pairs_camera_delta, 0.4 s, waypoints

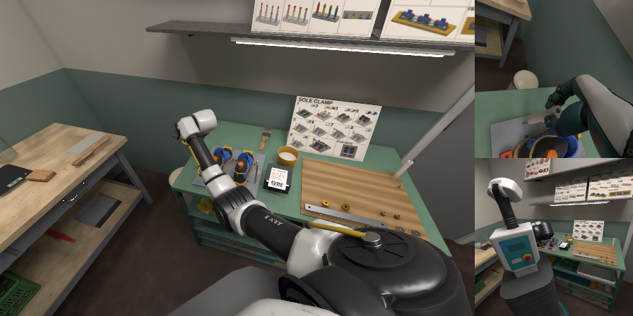R -184 -44 793, -1 70 71, -57 -59 58, 11, tips 15 34 124, 24 57 125, 7 61 124, -10 43 56, -22 42 51. Base. Head -30 45. Camera 710, 0 -71 -71

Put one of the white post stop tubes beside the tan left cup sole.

position x=+0 y=+3 z=+3 grip=-10 thumb thumb_x=+1 thumb_y=+13 thumb_z=-4 index index_x=-1 index_y=-5 index_z=-2 middle middle_x=+0 middle_y=-7 middle_z=-3 ring ring_x=+0 ring_y=+0 ring_z=+0 little little_x=+0 little_y=+0 little_z=+0 | base forward=+0 left=+0 turn_left=+0.0 | head pan=+0.1 tilt=+0.0
